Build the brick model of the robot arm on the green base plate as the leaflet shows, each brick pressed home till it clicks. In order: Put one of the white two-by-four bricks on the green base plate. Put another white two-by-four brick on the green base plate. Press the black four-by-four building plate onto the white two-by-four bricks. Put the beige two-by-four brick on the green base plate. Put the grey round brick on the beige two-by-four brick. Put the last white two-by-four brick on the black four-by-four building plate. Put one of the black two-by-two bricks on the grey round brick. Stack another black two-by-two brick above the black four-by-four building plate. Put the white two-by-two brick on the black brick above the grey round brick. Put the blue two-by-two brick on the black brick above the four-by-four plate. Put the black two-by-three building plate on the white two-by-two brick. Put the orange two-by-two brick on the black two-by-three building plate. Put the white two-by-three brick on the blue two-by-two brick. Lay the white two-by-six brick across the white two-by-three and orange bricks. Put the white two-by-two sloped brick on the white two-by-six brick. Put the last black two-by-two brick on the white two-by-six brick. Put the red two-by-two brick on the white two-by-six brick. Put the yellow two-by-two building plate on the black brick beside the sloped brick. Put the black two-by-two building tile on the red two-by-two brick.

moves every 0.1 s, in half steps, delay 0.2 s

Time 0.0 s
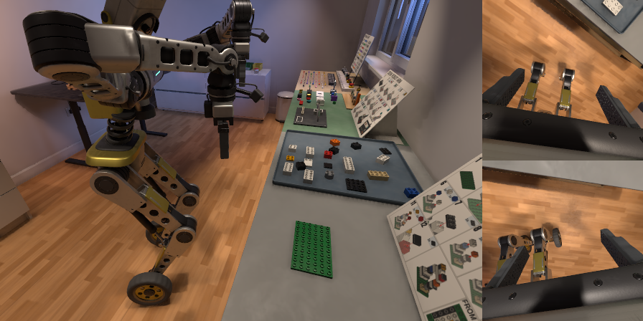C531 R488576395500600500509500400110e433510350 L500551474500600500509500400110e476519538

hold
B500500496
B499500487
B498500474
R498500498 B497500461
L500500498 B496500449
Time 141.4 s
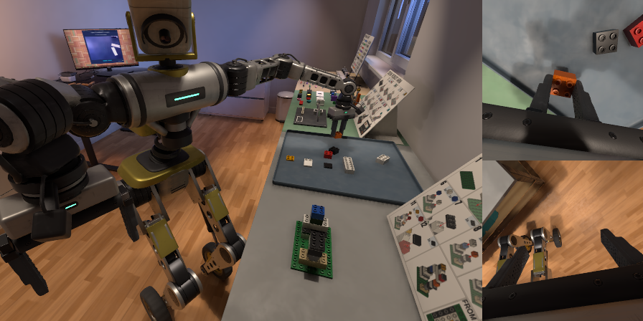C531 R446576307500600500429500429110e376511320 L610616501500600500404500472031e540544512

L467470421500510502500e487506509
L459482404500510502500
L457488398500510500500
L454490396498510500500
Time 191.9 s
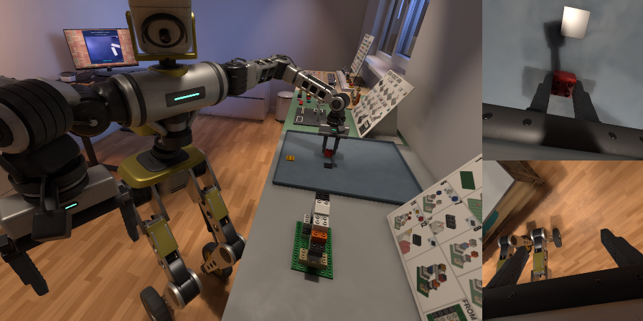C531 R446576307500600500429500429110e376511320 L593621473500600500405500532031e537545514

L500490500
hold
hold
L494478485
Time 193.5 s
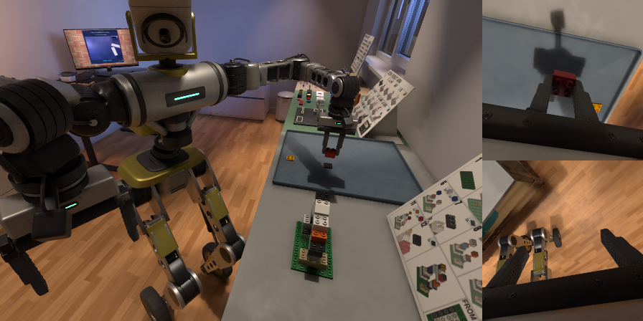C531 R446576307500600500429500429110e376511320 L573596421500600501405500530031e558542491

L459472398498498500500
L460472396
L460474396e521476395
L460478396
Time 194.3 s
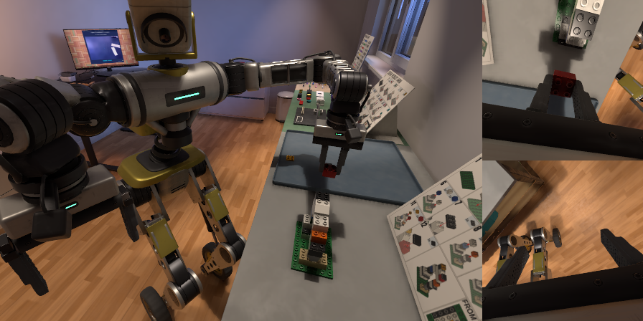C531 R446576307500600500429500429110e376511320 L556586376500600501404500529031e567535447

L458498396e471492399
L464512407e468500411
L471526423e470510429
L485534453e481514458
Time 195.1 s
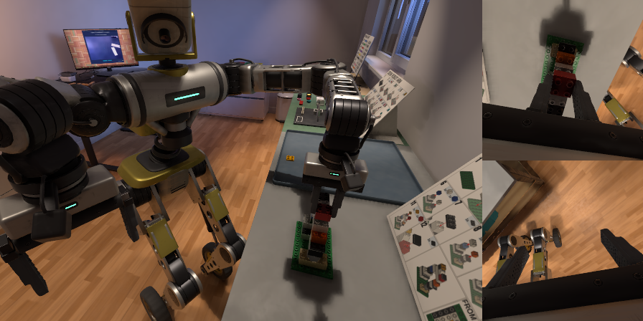C531 R446576307500600500429500429110e376511320 L545592348500600500404500529031e559536419

hold
L502500502500498500500
hold
L500506500500500500500
L498510500
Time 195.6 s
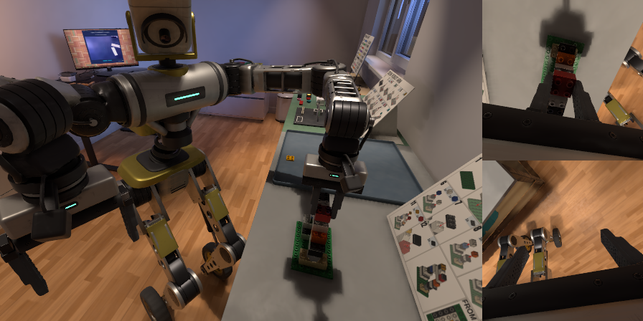C531 R446576307500600500429500429110e376511320 L545592348500600500404500528031e559536419

L498512500
L500510500
L500512500
L500516500
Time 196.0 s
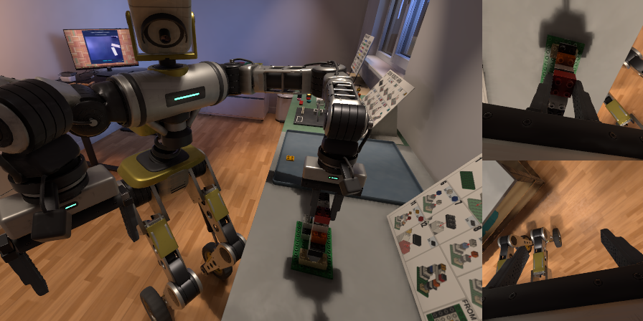C531 R446576307500600500429500429110e376511320 L545594348500600500404500528031e559537419

L502522500
L502526500
hold
hold
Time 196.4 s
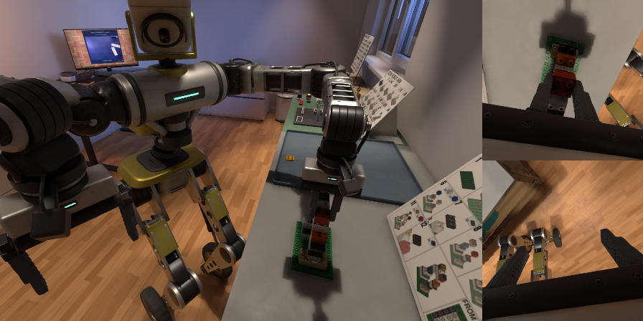C531 R446576307500600500429500429110e376511320 L545594348501600500404501528031e559538419

hold
L500518500
L500516500
L500508500
L500502500
L500500500
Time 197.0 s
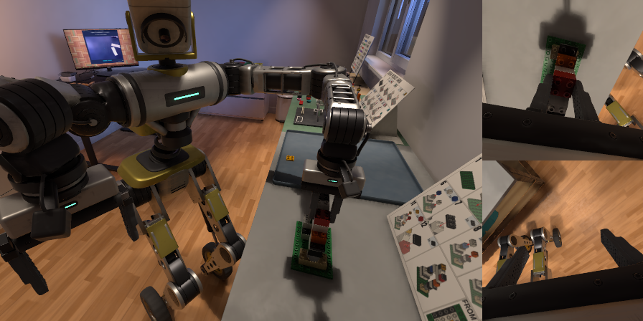C531 R446576307500600500429500429110e376511320 L545595348500600500404500528031e559538419

L500500500500500500514
L500500500500500500512
hold
hold
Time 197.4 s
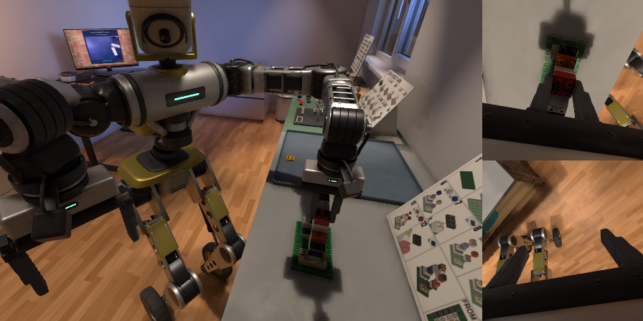C531 R446576307500600500429500429110e376511320 L545595348500600500404500528045e560538419

hold
hold
L500476502
L501454508
L502452534
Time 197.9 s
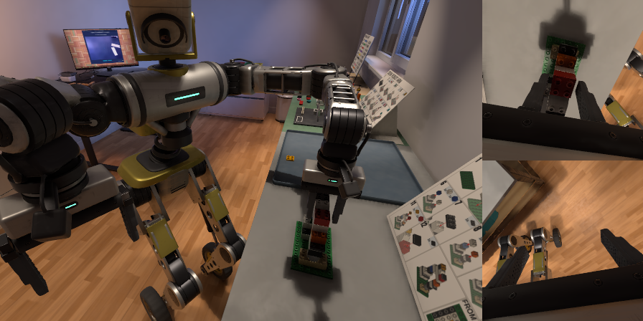C531 R446576307500600500429500429110e376511320 L545594348500600500404500528043e560537419

L503468564502500500495
L508484588e529484577
L507500600500498500500
L508508606
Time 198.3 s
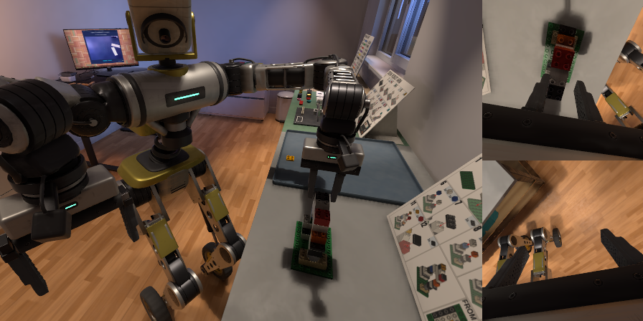C531 R446576307500600500429500429110e376511320 L546586360501600500404501528038e564533430

L508512608
L508518608
L506522608502498502500
L506526608
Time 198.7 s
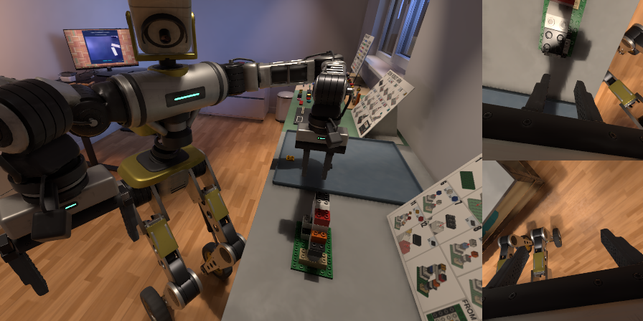C531 R446576307500600500429500429110e376511320 L547588383501600499404501527038e568535452

L508528606
L507530604
L507532604
L507532604500498500500
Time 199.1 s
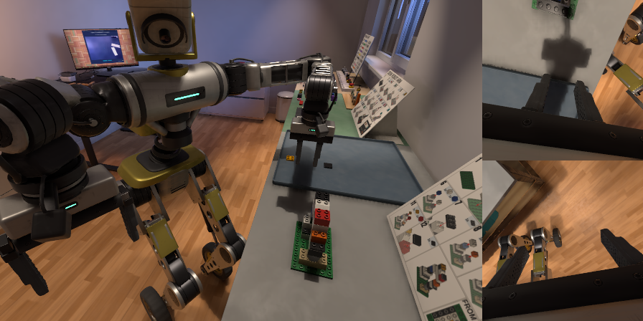C531 R446576307500600500429500429110e376511320 L548594406500600500404500526038e565540476

L507532604
L507532604
L507532602502498500500
L507532602
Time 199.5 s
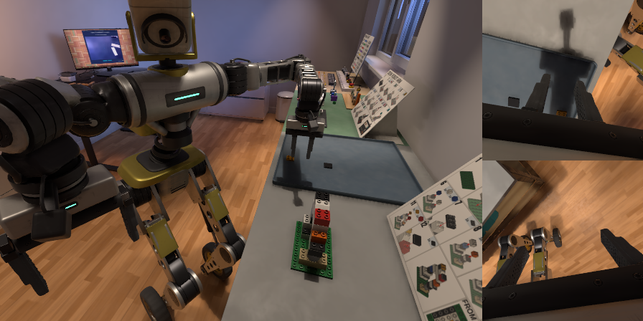C531 R446576307500600500429500429110e376511320 L550601429500600499403500526038e551544501

L507532604e394508582
L507532604e389510570
L507532600500498500500
L506540590
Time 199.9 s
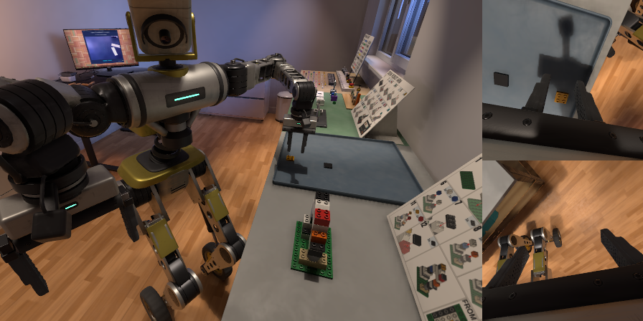C531 R446576307500600500429500429110e376511321 L551608451500600500403500525038e529545519

L505546578
L503542550
L502534522
L500518504
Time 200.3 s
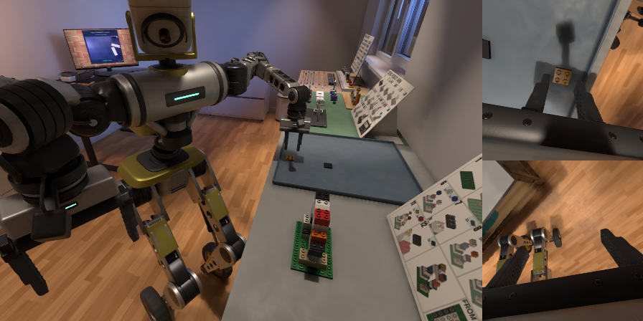C531 R446576307500600500429500429110e376511320 L552617467500600500403500524038e514543525

hold
hold
hold
L502514500e508506499
L502528500e510506499
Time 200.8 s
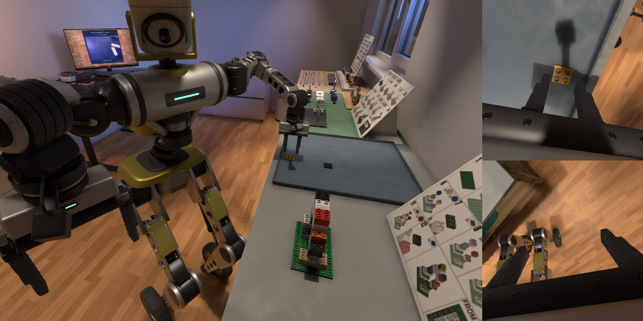C531 R446576307500600500429500429110e376511320 L552619468500600500403500524038e514543525

L500534500e514504496
L500530500e514502496
Re500500498 L500522500e510502497
L500514500
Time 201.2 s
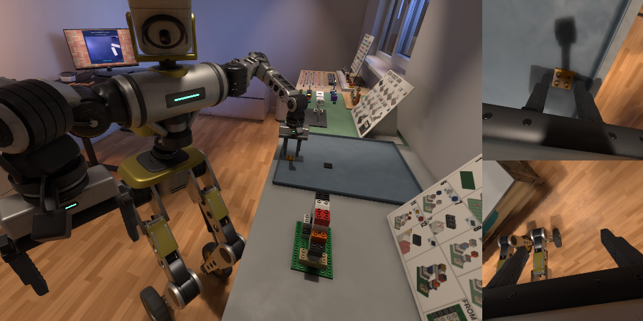C531 R446576307500600500429500429110e376511321 L552625468500600500403500524038e517544524

hold
hold
L500500500500500500482
hold
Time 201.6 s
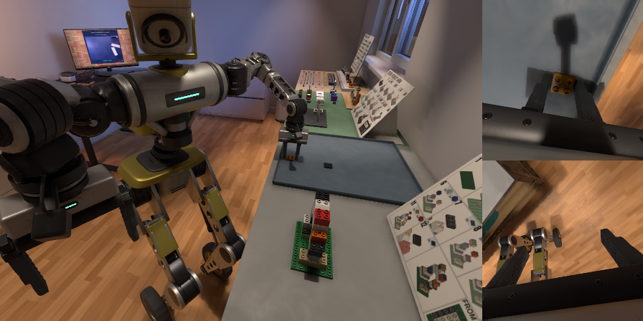C531 R446576307500600500429500429110e376511320 L552627467500600500403500524038e517544524

hold
hold
L500498500
L500484500
L500470500
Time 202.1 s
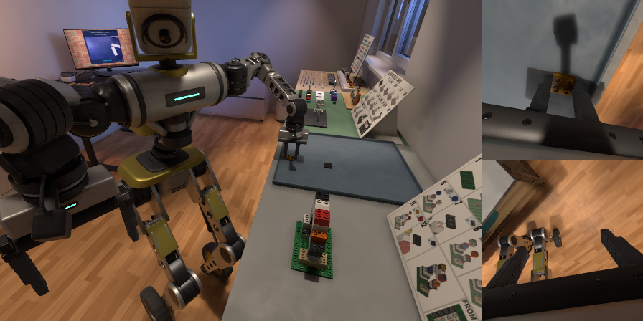C531 R446576307500600500429500429110e376511320 L552627467500600500403500524031e517544524

L498458500
L498456500
L500472502
L500490500
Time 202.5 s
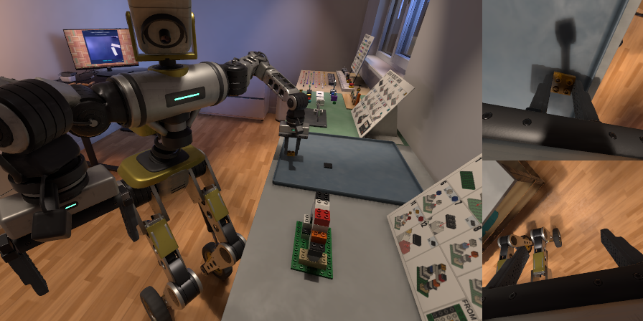C531 R446576307500600500429500429110e376511320 L552619468500600500403500524031e514543525

Le500506502
L500500500
hold
L502496498
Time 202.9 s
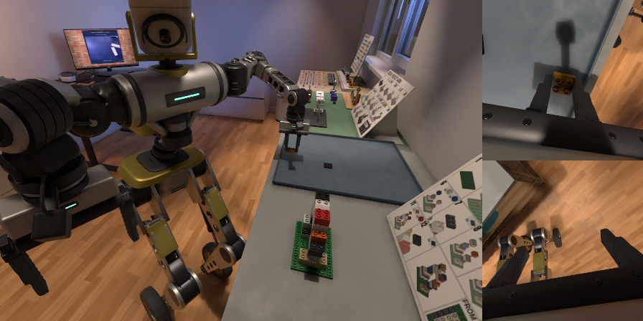C531 R446576307500600500429500429110e376511320 L552618468500600500403500524031e513544525

L500478484
L498458464
L497454434
L498458410500502502500
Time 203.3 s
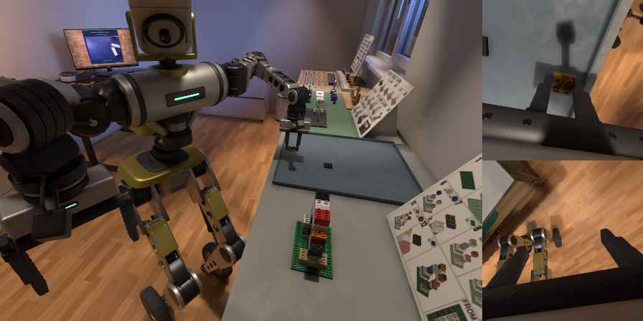C531 R446576307500600500429500429110e376511320 L552613464500600500403500524031e516544525

L497464398
L496466394500502500500
L496468392
L496470392
